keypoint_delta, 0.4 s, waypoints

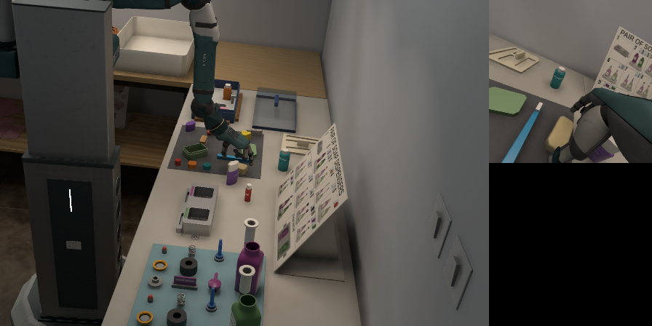R 71 977 1674, 9 97 24, 94 0 -34, 56, tips 15 -2 124, 15 95 126, 6 43 74. Base. Camera 1026, 5 51 86, 100 -10 0

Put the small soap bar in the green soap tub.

R501509500504501498496501501t500505500i500497500m500500500 B500500500
